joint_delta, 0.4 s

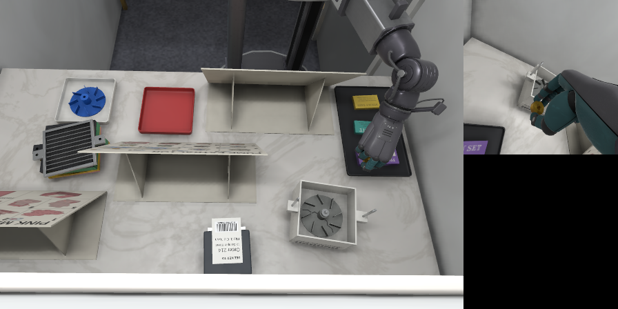R joints -14 91 121 -25 -62 44, 741 113 176, 0 0 -100, 91 -41 0, 19, tips 15 29 122, 24 62 123, 6 63 123, -8 29 64, -17 31 56. Torso joints 704. Base. Camera 1032 -267 902, -40 4 -92, 3 100 3

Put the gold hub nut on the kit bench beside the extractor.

R449462554410430721485t501514496i499494498m500492497r500500499l501500501 B500500500
